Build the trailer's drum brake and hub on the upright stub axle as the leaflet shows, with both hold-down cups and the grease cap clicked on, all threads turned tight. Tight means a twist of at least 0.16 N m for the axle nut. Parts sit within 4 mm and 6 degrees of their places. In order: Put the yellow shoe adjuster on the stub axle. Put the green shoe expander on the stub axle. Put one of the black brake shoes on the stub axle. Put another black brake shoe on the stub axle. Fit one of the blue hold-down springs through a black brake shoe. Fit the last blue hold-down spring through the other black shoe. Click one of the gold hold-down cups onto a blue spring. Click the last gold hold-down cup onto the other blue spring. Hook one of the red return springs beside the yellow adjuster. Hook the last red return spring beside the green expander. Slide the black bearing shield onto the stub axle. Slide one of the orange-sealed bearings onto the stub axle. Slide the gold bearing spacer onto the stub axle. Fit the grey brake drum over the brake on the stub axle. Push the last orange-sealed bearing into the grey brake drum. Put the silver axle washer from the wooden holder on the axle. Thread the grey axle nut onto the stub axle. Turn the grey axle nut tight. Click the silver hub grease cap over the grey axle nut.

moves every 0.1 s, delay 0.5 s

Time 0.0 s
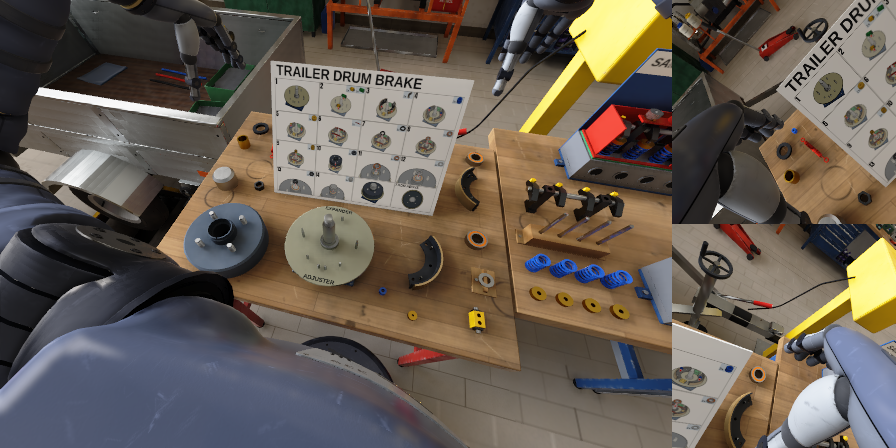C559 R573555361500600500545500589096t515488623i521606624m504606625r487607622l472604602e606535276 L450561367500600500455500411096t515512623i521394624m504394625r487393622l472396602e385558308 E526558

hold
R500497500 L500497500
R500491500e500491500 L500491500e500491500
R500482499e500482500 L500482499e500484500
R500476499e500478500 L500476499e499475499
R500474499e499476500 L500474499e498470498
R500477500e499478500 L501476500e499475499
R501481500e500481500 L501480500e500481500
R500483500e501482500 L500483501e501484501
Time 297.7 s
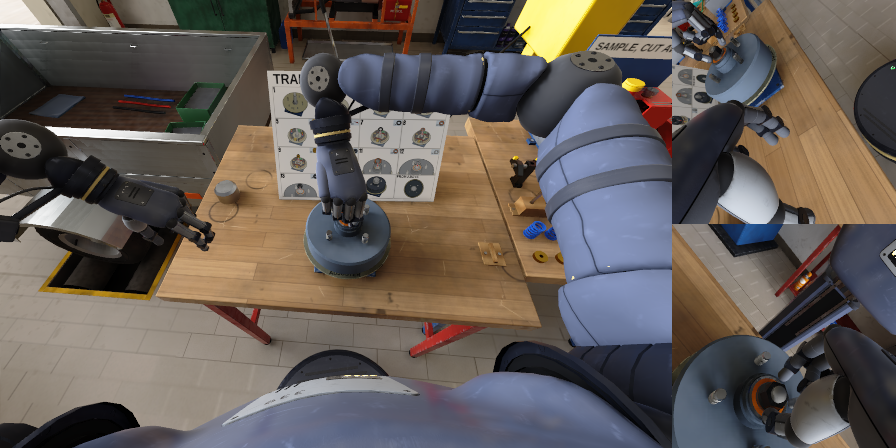C557 R509597323499600499535499406018t515524624i515570626m506543574r490540566l479539560e573543326 L430602311500600500400500505075t515498624i524408625m506408625r490460566l479461560e365545249 E493556

R501500500500519500500t500501500i500499500e510499499
R500500500501532500500t501514497i502488496m500500499r500500498l500500499
R500501501501544500500t502525492i504478490m500500497r500500497l500500497e530499495
R500501501500552501500t503531488i505471486
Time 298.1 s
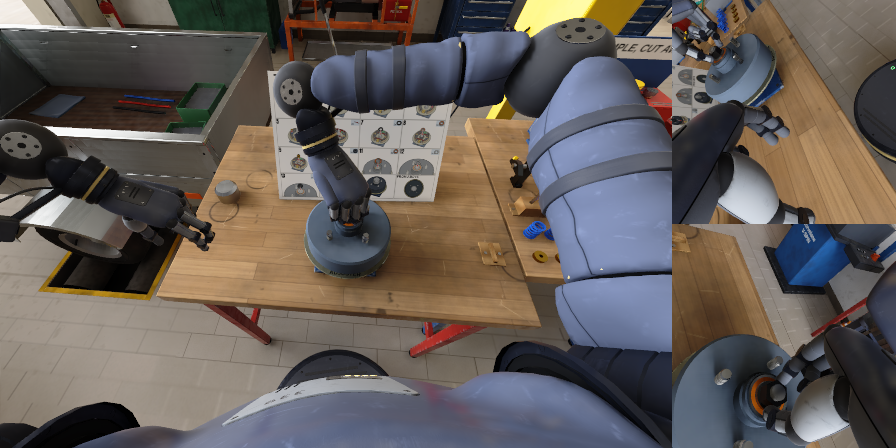C557 R509597323500600500561500421012t515526624i515564625m506543574r490540566l479539560e565535327 L430602311500600500400500505075t515498624i524408625m506408625r490460566l479461560e365545249 E493556

R501500500500555501500t504529489i505472487m500500497r500500497e545499488
R501500500500556500500t504530489i505471487m500500497r500500497l501501497
R501500500500556500500t506530489m500500497e546492480
R502500500500556501500m500500497r500500497
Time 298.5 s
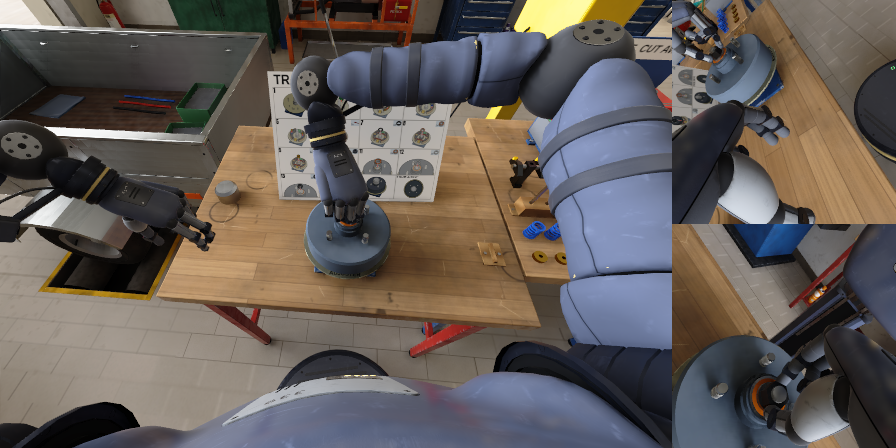C556 R509597323501600500530500404010t515527624i516562625m506543574r490540565l479539559e570536326 L430602311500600500400500505075t515498624i524408625m506408625r490460566l479461560e365545249 E493556

R502500500500556501500t507530488m500500497r500500497l500500498e538483474
R502500499500553500500
R502500499501544500500t508529489m500500497r500501497l500500498e515472479
R501500498501535501500e504466482
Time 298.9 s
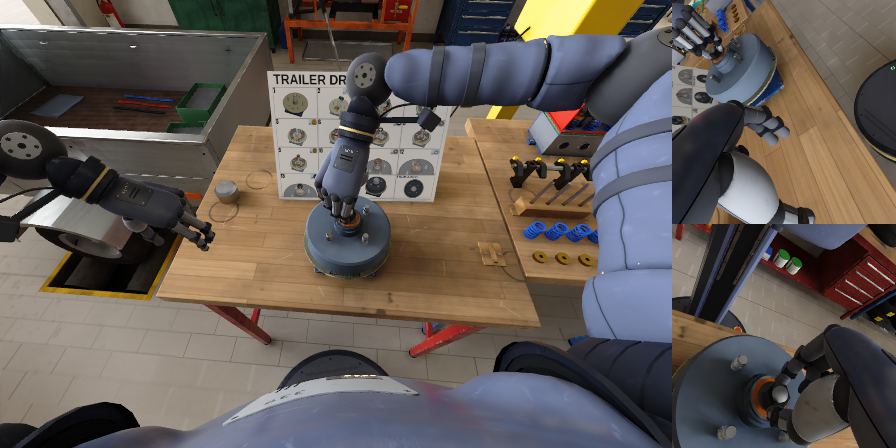C557 R509597323501600500449501414008t512529624i517561625m506543570r490540562l479540556e587535321 L430602311500600500400500505075t515498624i524408625m506408625r490460566l479461560e365545249 E493556

R501500498500532500500
R501500498500526500500m500501498r500501499l500501499
R501500497501519499500e473453487
R501500498501515499500
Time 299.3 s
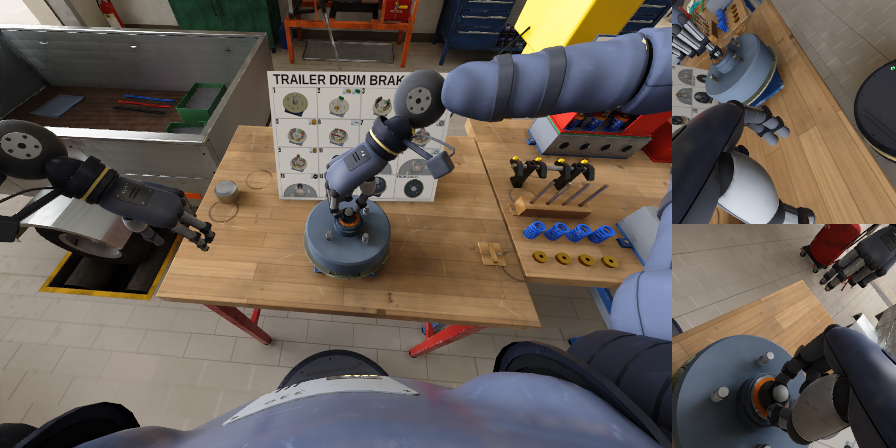C557 R509597324501600500403500478008t512530624i517562626m506543567r490540559l479540553e603527311 L430602311500600500400500505075t515498624i524408625m506408625r490460566l479461560e365545249 E493556

R501500498500514499500t508529489i505470486m500501499r499502499l500501499e472466489
R501500497500513499500e489487494
R501501497500513499500
R501500497500514500500e517520508
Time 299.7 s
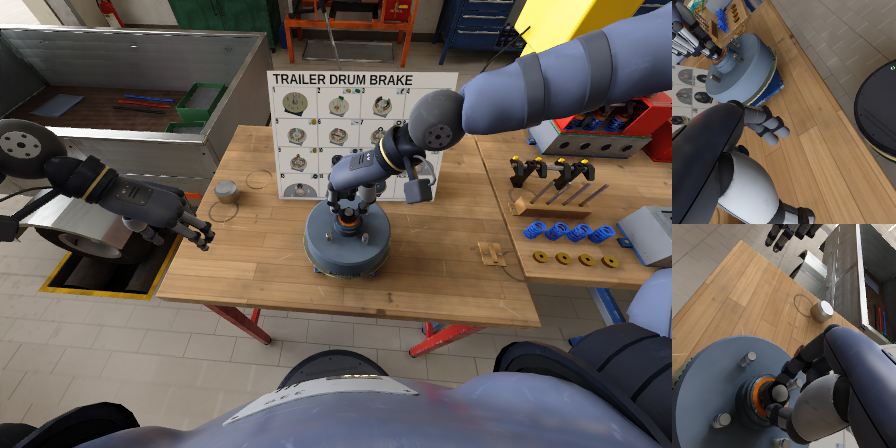C557 R509597324499600500402499521008t513530624i517562625m506544564r490541557l478541552e601511304 L430602311500600500400500505075t515498624i524408625m506408625r490460566l479461560e365545249 E493556

R501500497500516500500i506471487e520528511
R501501497500525499500e517536516
R501500497501536499500
R501500497501544499500
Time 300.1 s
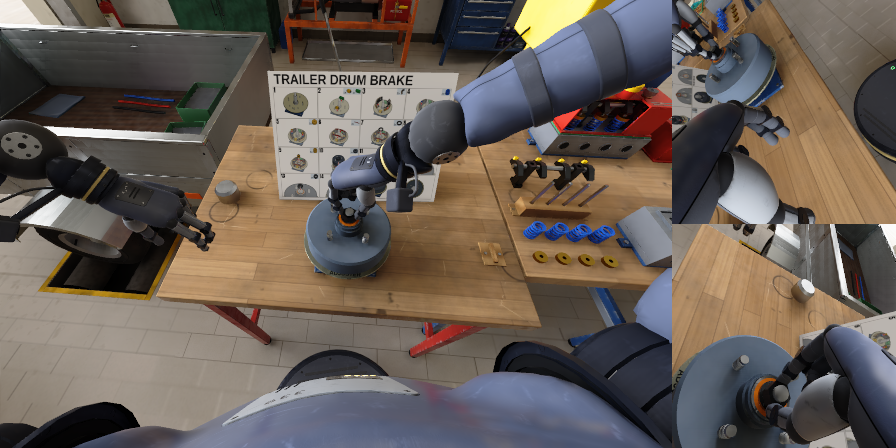C557 R509597324500600500409500541009t514530624i515562625m506545563r490543556l478542551e592498300 L430602311500600500400500505075t515498624i524408625m506408625r490460566l479461560e366545249 E493556

R500501497501550499500
R500500497500554499500e443491520
R500500497500555499500
R499500497501556499500e439495513
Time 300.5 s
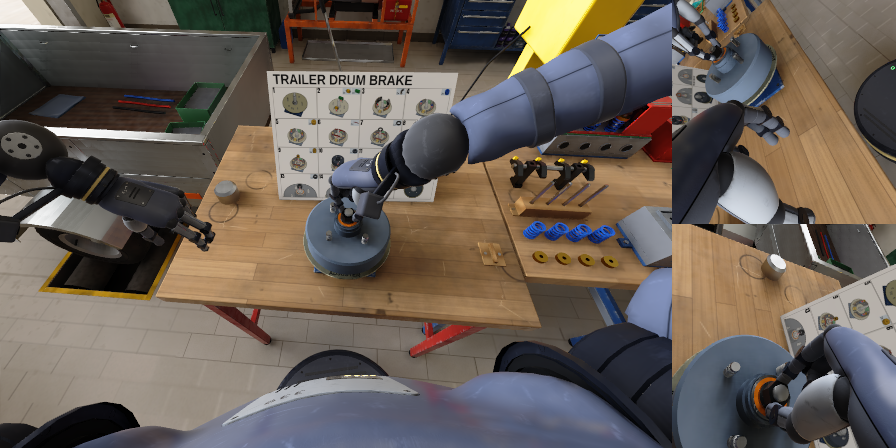C557 R509597324500600499428501569009t514530624i515563626m506545563r490543556l478542551e598509304 L430602311500600500400500505075t515498624i524408625m506408625r490460566l479461560e365545249 E493556

R499500498501556499500
R499500498500556499500e454503506
R499500498499556499500
R499500499500552499500
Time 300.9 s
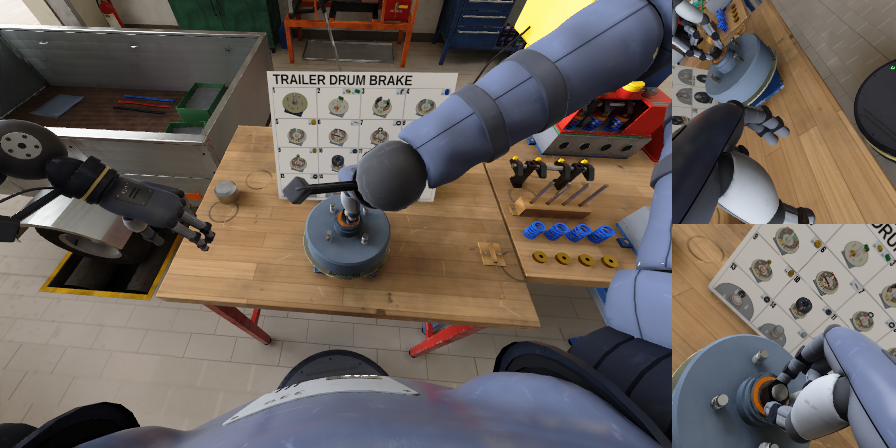C557 R509597324499600499496501600009t516530624i515563626m506545563r490543556l478542551e583510313 L430602311500600500400500505075t515498624i524408625m506408625r490460566l479461560e365545249 E493556

R499501498499542498500e470486490
R499501498499533499500e459458469
R499500499500521500500e467465472
R499500499500509500500
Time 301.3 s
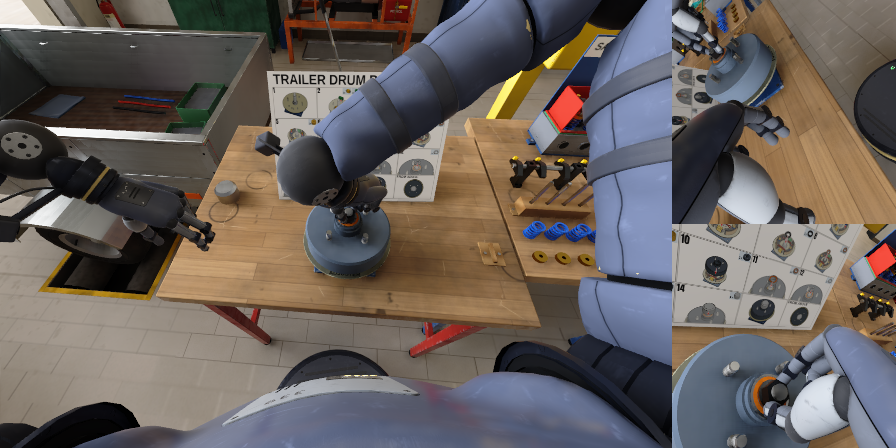C557 R509597323499600500572501569009t516530624i515563626m506545563r490543556l478542551e561510317 L430602311500600500400500505075t515498624i524408625m506408625r490460566l479461560e365545249 E493556

R500500500
hold
Rt503524491i505474489
Rt501511497i502489497
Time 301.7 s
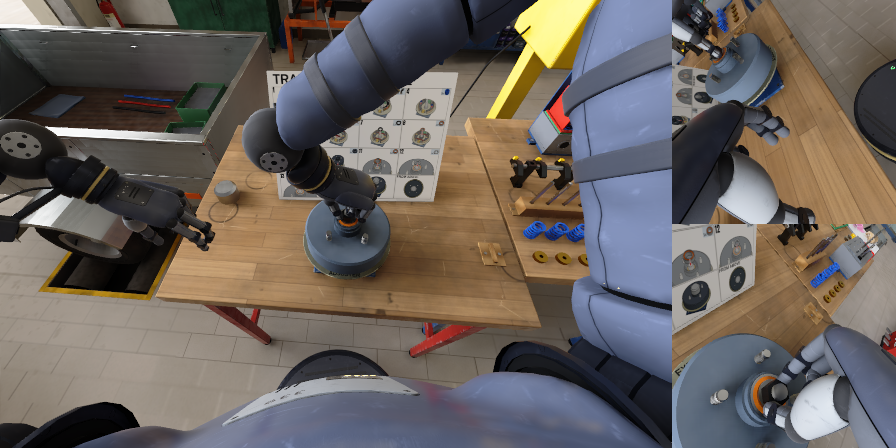C557 R509597323500600500598500517009t517530624i515563626m506545563r490543556l478542551e547503312 L430602311500600500400500505075t515498624i524408625m506408625r490460566l479461560e365545249 E493556

Rt500499500i500501500
Rt500498500i500502500
Rt500497500i499503500
Rt501496500i500503500
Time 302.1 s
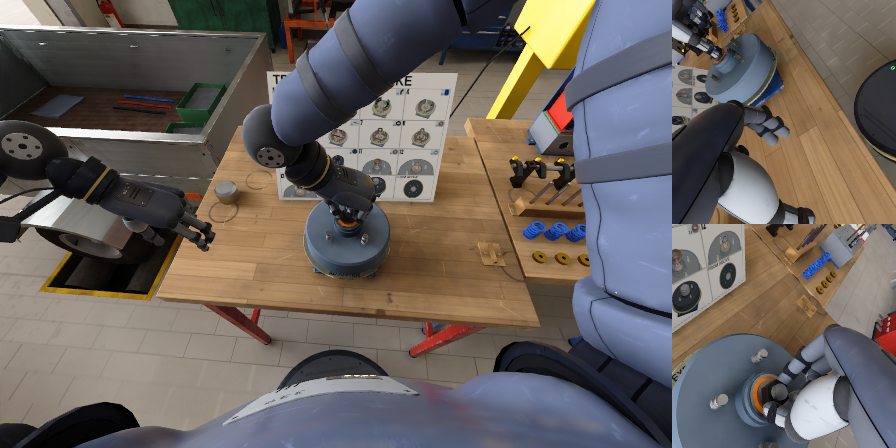C557 R509598323500600500599500513009t517530624i515563626m506545563r490543556l478542551e544500309 L430602311500600500400500505075t515498624i524408625m506408625r490460566l479461560e365545249 E493556

Rt500495500i500505500m500498503r500499504l500499503
Rt499497500m500499503
Ri500502500m500498508r500498507l501498506
Rt498500500m500499507l501499503
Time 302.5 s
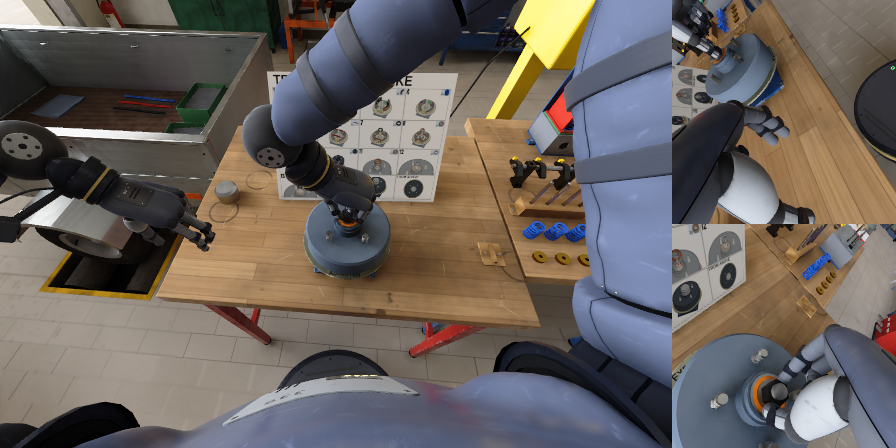C557 R509598323500600500599500514012t517528624i515565626m506545563r490543556l478542551e544500310 L430602311500600500400500505075t515498624i524408625m506408625r490460566l479461560e365545249 E493556

R500500500500499500500m500500507r500500504l500500503
R500500500500489500500m500500502r500500502l500500502
R500500500500476500500m500500502r500500502
R501500499500463500500m500500502e520503506
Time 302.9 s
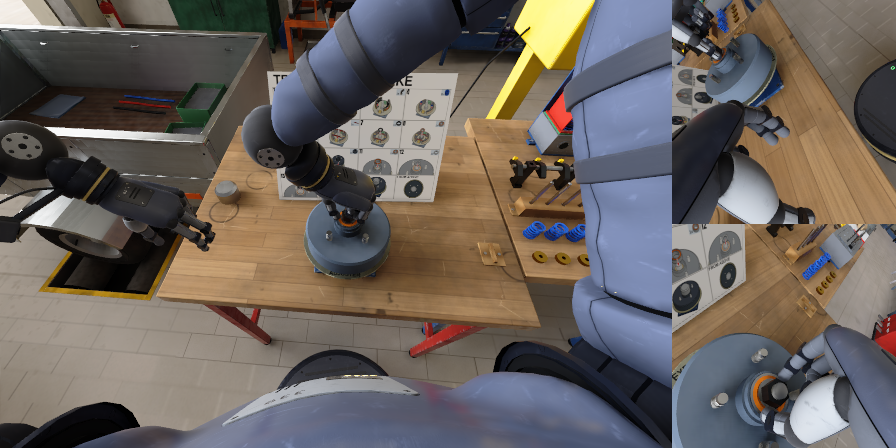C557 R509598323500600500599500514018t517524624i515570626m506544565r490542559l478541553e544500310 L430602311500600500400500505075t515498624i524408625m506408625r490460566l479461560e365545249 E493556

R501499499500453500500r500500502l501500501e539520519
R501500501500449501500r500499501e549529523
R501500502501448501500
R501500501501448501500l500499501
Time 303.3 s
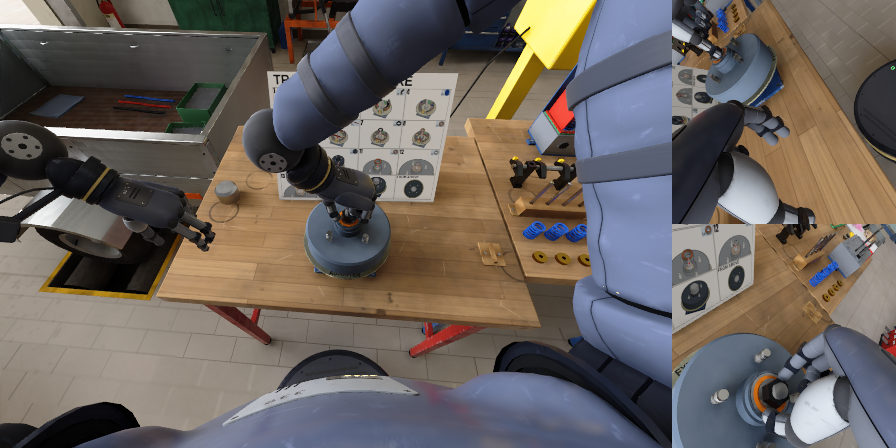C557 R509598323500600499597500525018t515524624i515570626m507543572r490541564l478540557e544500309 L430602311500600500400500505075t515498624i524408625m506408625r490460566l479461560e365545249 E493556

R500499499500448500500
R499499499500448500500
R500500501500448500500e557510486
R501501501500453501500
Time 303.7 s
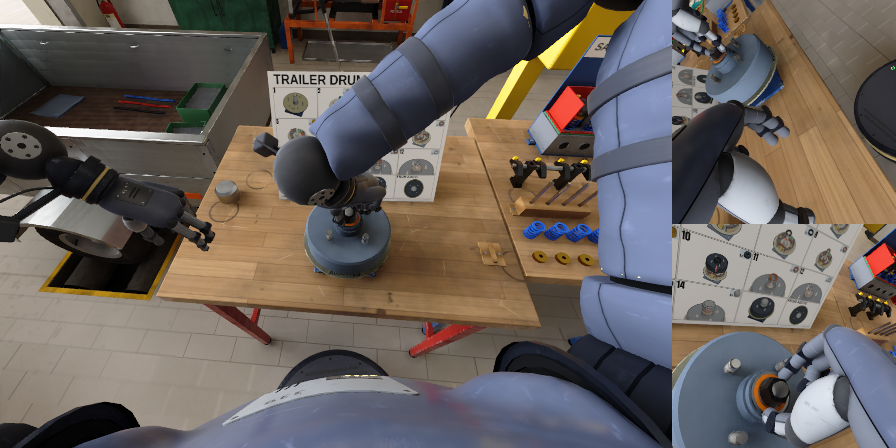C557 R509598323500600499557501582018t515524624i515570626m507543574r490540566l479540559e558506315 L430602311500600500400500505075t515498624i524408625m506408625r490460566l479461560e365545249 E493556

R501500501500461501500t500502500i500495499e540507484
R500499501501475501500t500505500i500493499
hold
Rt500504500i501500500
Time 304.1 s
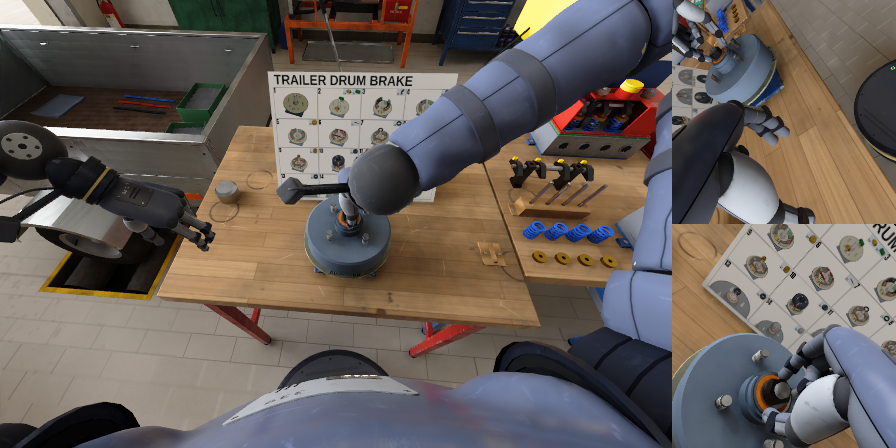C556 R509597323501600499481501598018t515524624i515571626m507543574r490540566l478539559e580509314 L430602311500600500400500505075t515498624i524408625m506408625r490460566l479461560e365545249 E493556

Rt500504500i500501500
Rt500504500
Rt500503499i500496499
Rt501514496i502484496m500500498r500501498l501501498
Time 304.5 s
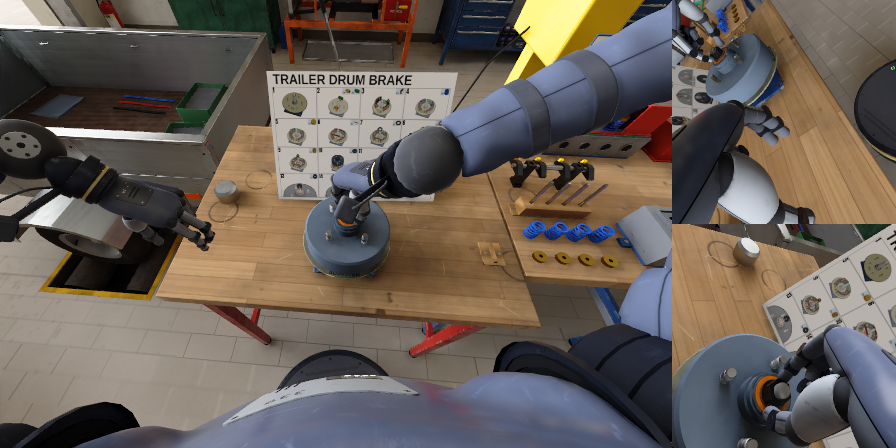C556 R509597323500600501437499578013t515527624i515567625m507543574r490540566l478539559e596512307 L430602311500600500400500505075t515498624i524408625m506408625r490460566l479461560e365545249 E493556

Rt502524490i504473490m500500497r500500497
R500500500t503528488i505471488m500500497l501501497
Rt503529488i505471488m500500497r500500497
R500500500500508500500m500500497r500500497l500500498
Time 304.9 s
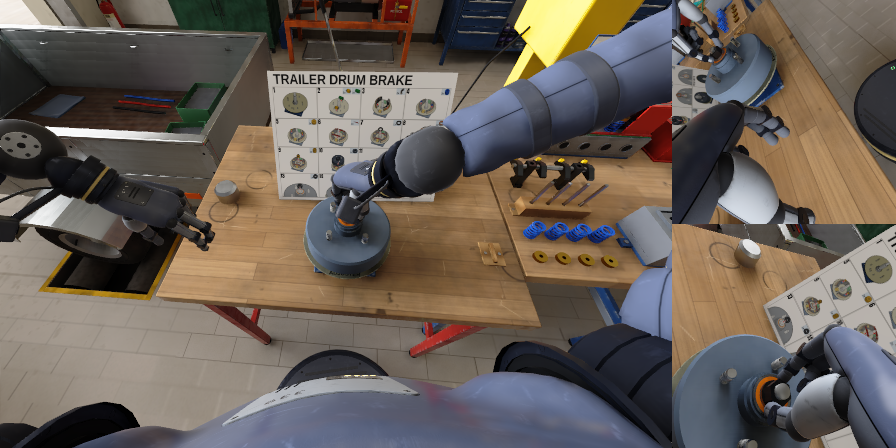C557 R509597323500600500437499578010t515530625i515567625m507543574r490540566l478539559e597512307 L430602311500600500400500505075t515498624i524408625m506408625r490460566l479461560e365545249 E493556

R500500500499518500500m500500497l500500498
R500500499499528500500m500500497r500500497l500500498e471493510
R500500499500536499500
R500500499500536499500t507528488m500500497r500501497l500501498
R501500500500531500500
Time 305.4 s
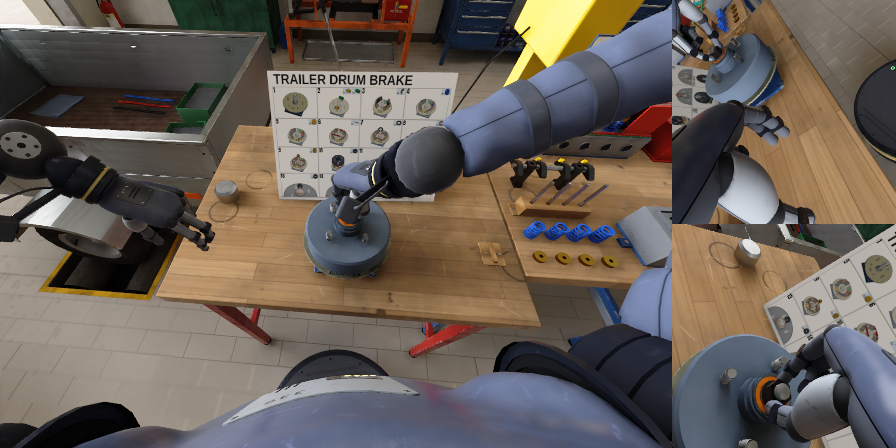C557 R509597323500600501437499578007t515532624i515564625m507543571r490540563l479540556e597512307 L430602311500600500400500505075t515498624i524408625m506408625r490460566l479461560e365545249 E493556

R502500500500525500500t511528488m500500497r500501498l500501498e471495505
R502500499500520500500
R501500499500518499500t513529488m500501498r500501498l500501498
R501500499499517499500
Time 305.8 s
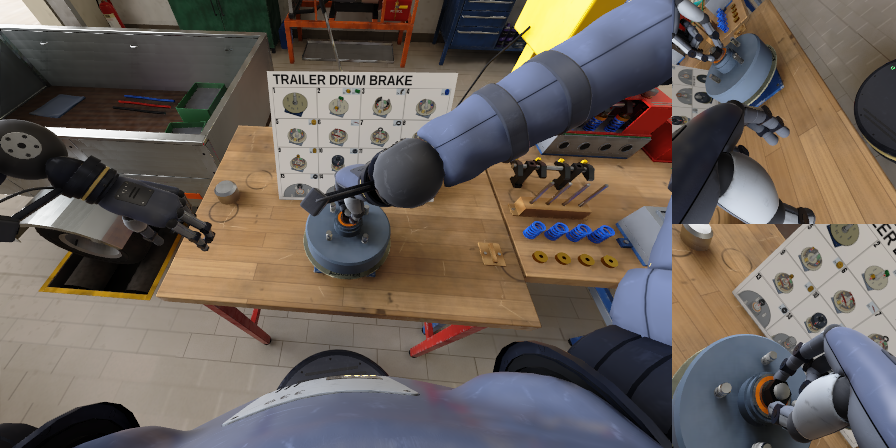C557 R509597323500600500472500596006t511532623i519564625m507543567r490540560l479540554e586510312 L430602311500600500400500505075t515498624i524408625m506408625r490460566l479461560e365545249 E493556

R502500499499517500500
R502500499500517500500t515529487i501472487m500501499r500502499
R502500499500517500500
R502500499499517500500e485499500
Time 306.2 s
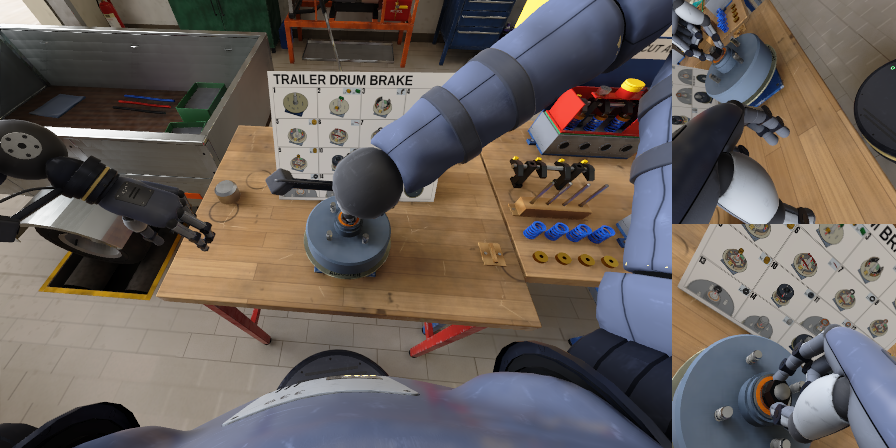C557 R509597323500600501511500599006t510532623i520564625m507543564r490541557l478541552e574508315 L430602311500600500400500505075t515498624i524408625m506408625r490460566l479461560e365545249 E493556

R502500498499518500500i504473489
R502500498500518500500
R501500498499518500500t514530487
R500500499499518500500i502472488
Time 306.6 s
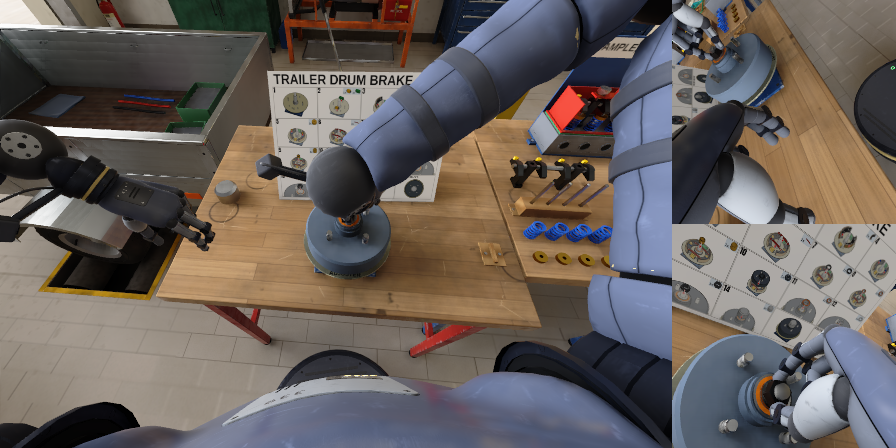C557 R509597323500600501536499593007t511532623i519564625m507544563r490542556l478542551e567509316 L430602311500600500400500505075t515498624i524408625m506408625r490460566l479461560e365545249 E493556

R500500499500518500500
R500500499500517500500t516530487i501471487
R501500498499512500500
R501500498t519530487i502472488
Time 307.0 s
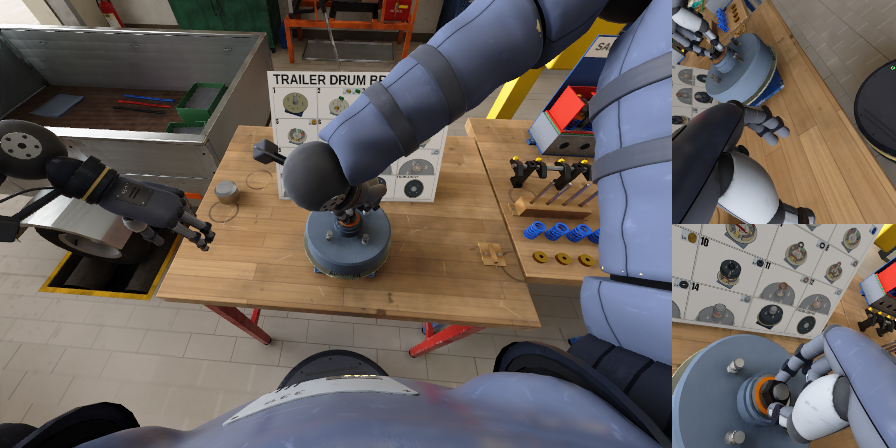C557 R509597323500600501559499581008t512531624i518564625m507545562r490543555l478542551e561509317 L430602311500600500400500505075t515498624i524408625m506408625r490460566l479461560e365545249 E493556

hold
hold
Ri505475490
Rt509525490i503480492 Lt500498500i500502500m500502500
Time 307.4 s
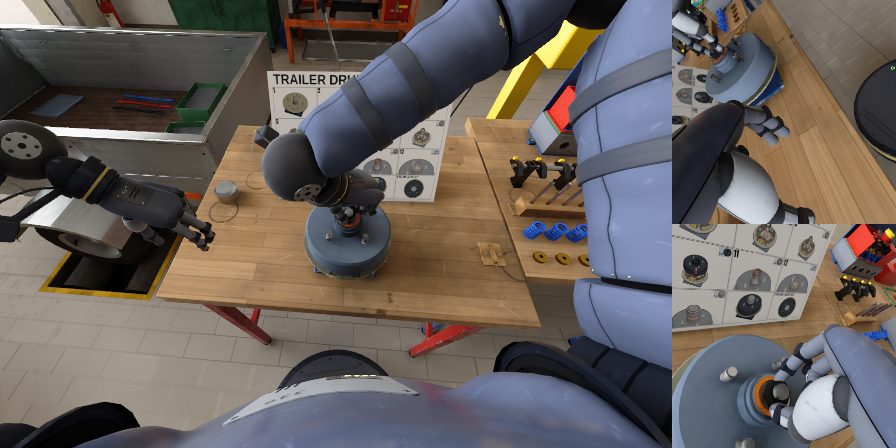C557 R509597323501600501577499564008t510532623i519564625m507545562r490543555l478542551e557510317 L430602311500600500400500505075t515498624i524408625m506408625r490460566l479461560e365545249 E493556

Rt502510497i501492498 L498500508499498500500t500494501i500503501m500503500
Rt496499500i498500500 L498498515499495500500t500499500i500501500m500501500
Rt498498500i500502500 L499501525500492500500
Rt500497500i500503500 L499507535500491500500
